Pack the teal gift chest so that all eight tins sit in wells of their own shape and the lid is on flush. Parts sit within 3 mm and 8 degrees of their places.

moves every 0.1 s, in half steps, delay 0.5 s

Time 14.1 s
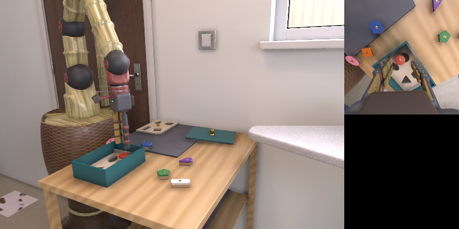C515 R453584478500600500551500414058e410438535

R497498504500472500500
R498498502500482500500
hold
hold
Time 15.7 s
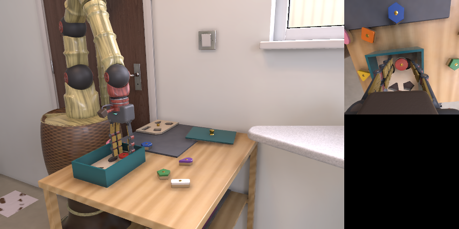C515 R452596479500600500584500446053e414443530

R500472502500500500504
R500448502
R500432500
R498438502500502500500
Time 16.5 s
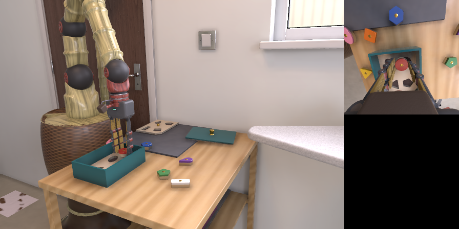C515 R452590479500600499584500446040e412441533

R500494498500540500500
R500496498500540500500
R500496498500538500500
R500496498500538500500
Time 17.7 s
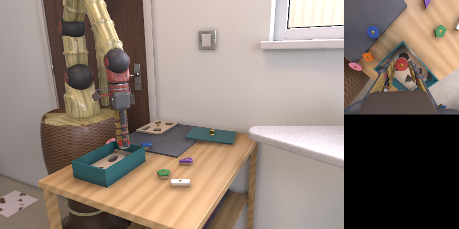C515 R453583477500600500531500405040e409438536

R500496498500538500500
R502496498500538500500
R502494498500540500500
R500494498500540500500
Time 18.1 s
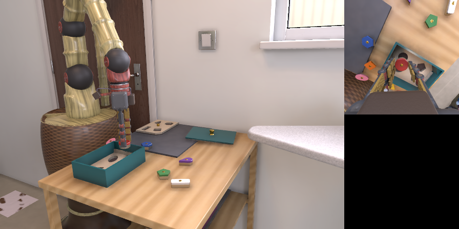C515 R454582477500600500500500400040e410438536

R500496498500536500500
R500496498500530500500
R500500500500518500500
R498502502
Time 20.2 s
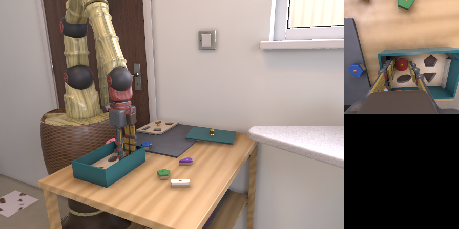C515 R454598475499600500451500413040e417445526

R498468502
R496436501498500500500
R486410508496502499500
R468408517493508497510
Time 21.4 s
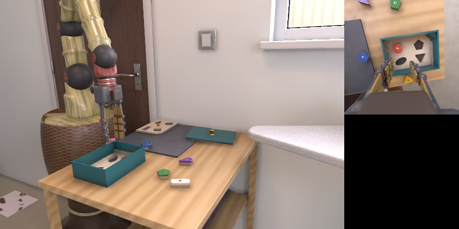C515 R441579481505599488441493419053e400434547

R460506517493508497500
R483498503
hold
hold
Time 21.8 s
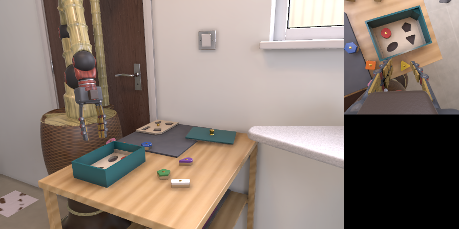C515 R418582492512595470425488434056e385433571

hold
R499506496507500503500
R500516490517500505500
R503528482525502509500
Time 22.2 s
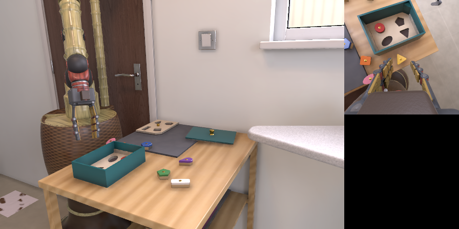C515 R414583494512593466423488437056e384434576

R506534479531502510500
R506536481532500512500
R504536480530500512500
R503534486523500508500
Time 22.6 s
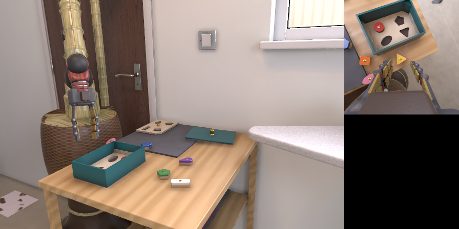C515 R414584494511595470423488437056e384434574

R501534492513500505476
R500530498506500501500
R500524502
R498512502
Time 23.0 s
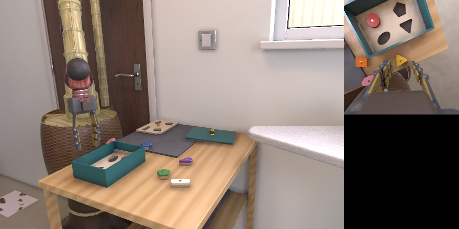C515 R415591489503600491423496436056e392435553

hold
hold
hold
hold
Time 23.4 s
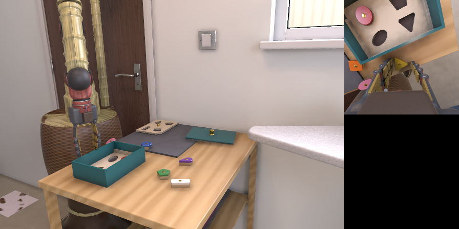C515 R416598487500600501423500436056e397439538

hold
hold
R500472502500498500500
R500442500500494500500
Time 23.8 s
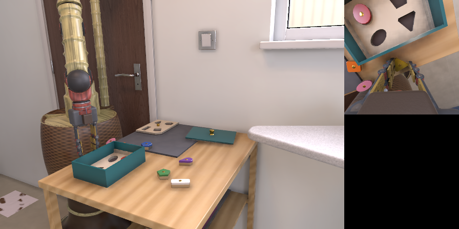C515 R415600487500600500423500436040e398440536

R505420493500484500500
R509418485500472500500
R515434472500466502500
R519454463500464500500
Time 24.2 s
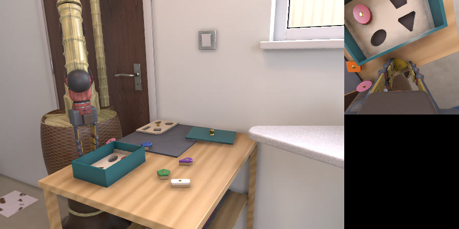C515 R415599487500600500423500436039e398440536

R522474459502462500500
R522482457500462500500
R522488457500462500500
R524492458498462500500
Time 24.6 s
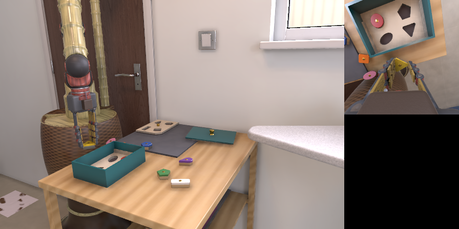C515 R417584485500600499433500426039e394435547

R525496456498462500500
R525498456498464500500
R523500455500464498500
R522504457500464498500
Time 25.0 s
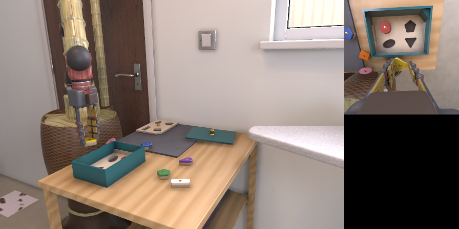C515 R421579477499600500455500411039e395434545

R519510463498468500500
R516516470498474500500
R509514485498484500500
R503506496
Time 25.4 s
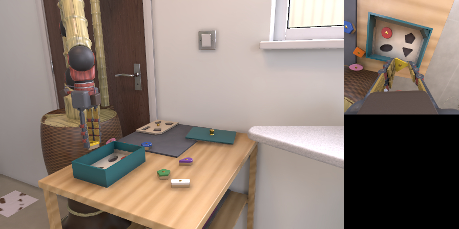C515 R427579467499600500480500402039e399436538

Re499514504
R499496504
hold
hold
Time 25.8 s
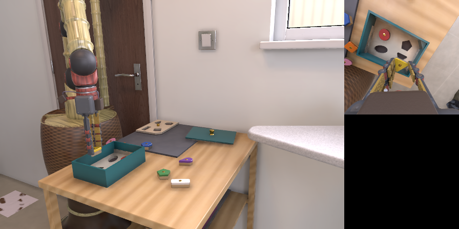C515 R430582459500600500502500400039e402439530

hold
hold
hold
R501496504
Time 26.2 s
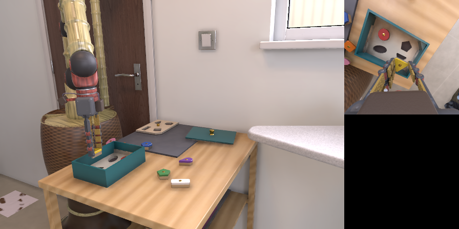C515 R430583460500600499503499400039e402440529

hold
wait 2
R498520500500500498500
R496544499
R498560502
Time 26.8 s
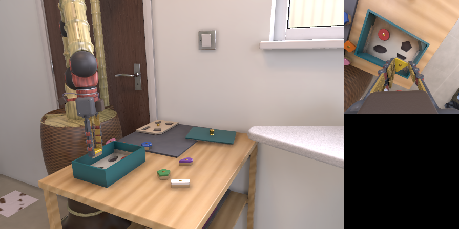C515 R431583460500600500502500400039e402440529

R498556502
R500540502
R500524502498500500514
R500512502498500500506
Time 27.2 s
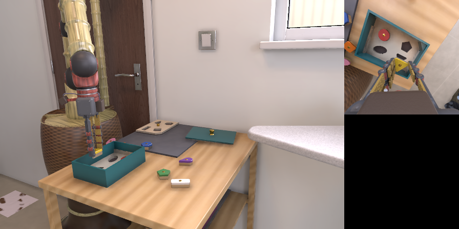C515 R431584460500600500503500400039e403441528

R499510504
hold
R500500502
hold
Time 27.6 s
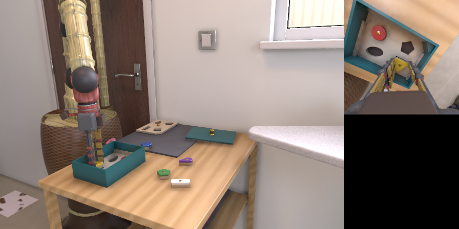C515 R431596459500600500502500400039e405445521

hold
hold
hold
R500466502
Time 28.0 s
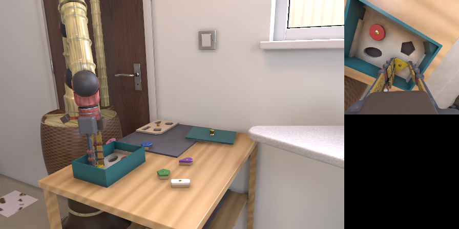C515 R431598459500600500502500400042e406446520

R502436502
R512408502498500498500
R526408503497500495510
R559428499489500492500
R590460496484498487500
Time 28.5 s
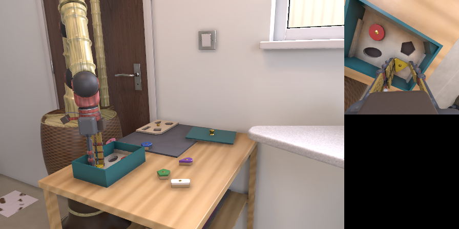C515 R431599459500600500502500400046e406447520

R606488497483498485500
R611502496481498482500
R609508496481498482500
R609508496479498480500
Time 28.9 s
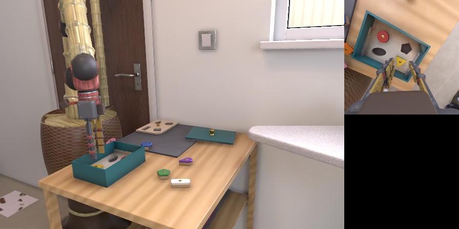C515 R434581459503600497502497400046e403439532

R609510496479498480500
R606510497481496482500
R592508497483496485500
R572506497486498485500
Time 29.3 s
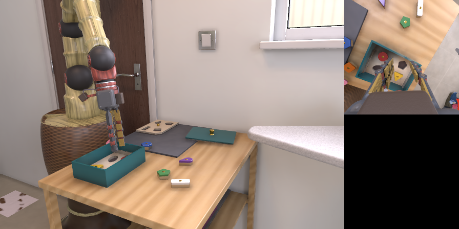C515 R456579458513598484503484401056e408440534

R539502499
R514498501
hold
hold
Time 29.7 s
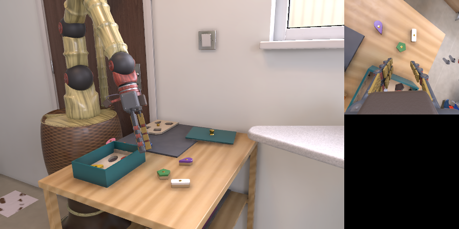C515 R475581457523594473502472404056e413442533

hold
hold
R498498500
R496498499
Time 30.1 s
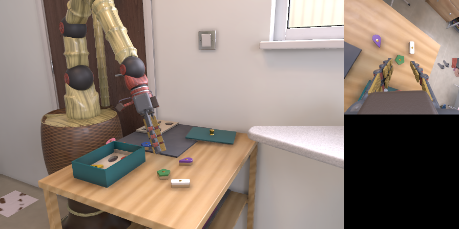C515 R485582456528590468501466406056e417444533

hold
R498498500
hold
hold
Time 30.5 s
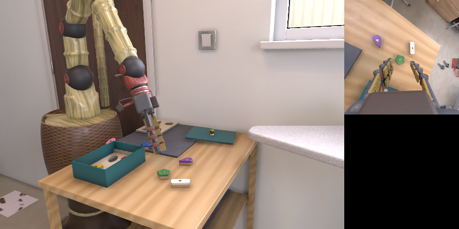C515 R485583456529590468501466406056e417444533

R501506496507500507500
R505516493516500515500
R510524488523500520500
R513530486526500523500
R511532486528500526500
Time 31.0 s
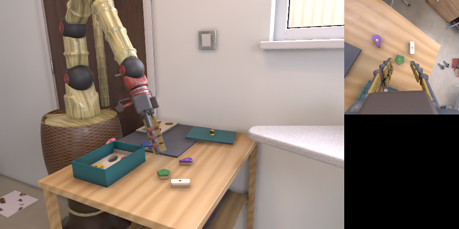C515 R485583456529590468501466406056e417444532

R511534486528502526500
R510534488523502520500
R508534491517500515476
R503532496
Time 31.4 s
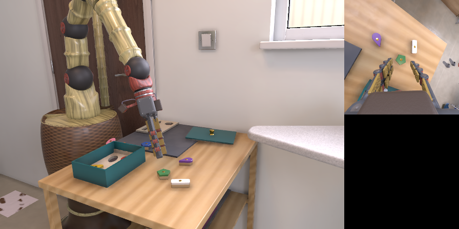C515 R486586455521595476503475403056e422447527

R500526500502500502500
R497516504
hold
hold
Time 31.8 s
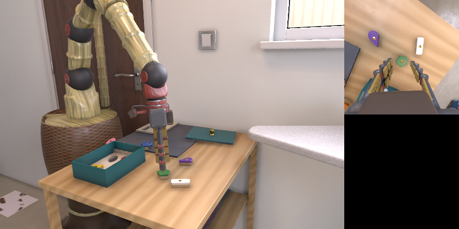C515 R489594451503600495505495400056e433456515

hold
hold
hold
R498472500500502500500
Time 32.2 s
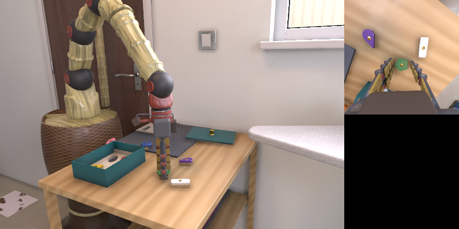C515 R490600451500600499505499400048e436461511

R496442501502506500504
R486416501502516498500
R471414505502524500500
R455428504500532500500
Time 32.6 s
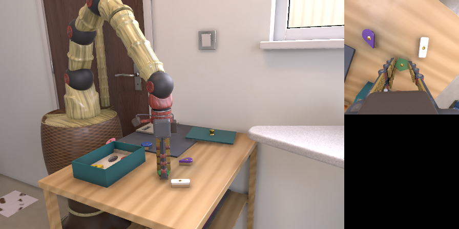C515 R490600451500600499505499400039e437461511

R442448505500536500500
R431468508502538500500
R426478507502536500500
R424488506500536502500
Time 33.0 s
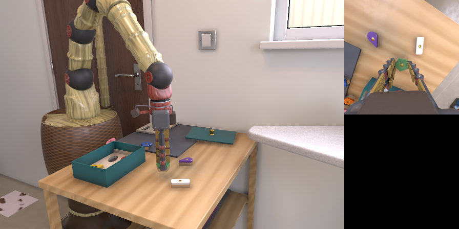C515 R488588451500600500498500400038e431454516

R424494506500536502500
R423496508500538502500
R421498508500538500500
R421500508500536502500
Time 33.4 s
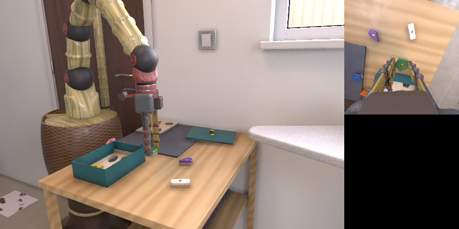C515 R478579452501600500476500403038e424449519

R423504508500534502500
R434514506500530502500
R448522507500524500500
R471518505500514502500
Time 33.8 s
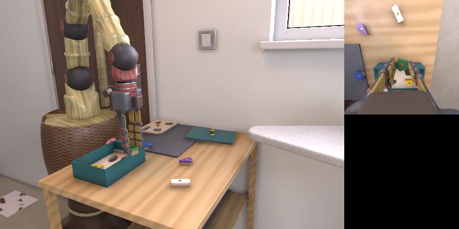C515 R462578453501600500452500412038e416444523

R489508502
hold
R500498502500500500500
R500496502
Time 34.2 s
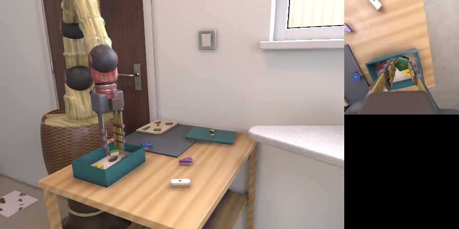C515 R447580454501600499432500427038e409442525

hold
hold
hold
R499496504
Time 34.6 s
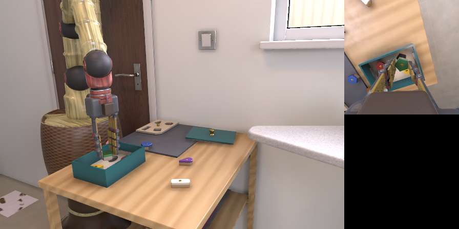C515 R443583454500600499427499431038e408443524

hold
R499496504
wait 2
R500520502
R500542502502500500500
R500558502
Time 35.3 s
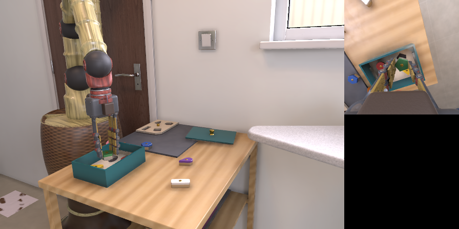C515 R443583455500600499427499431038e408443524

R500554500
R500540502
R499524504498500498515
R500512502498500498506
R500508502
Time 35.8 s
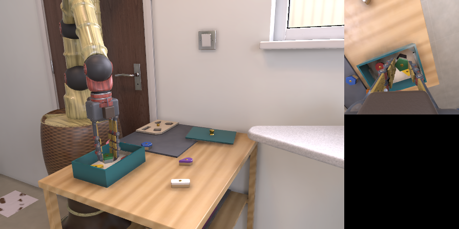C515 R443589455499600501427500431038e410446520

R500504502
hold
hold
hold
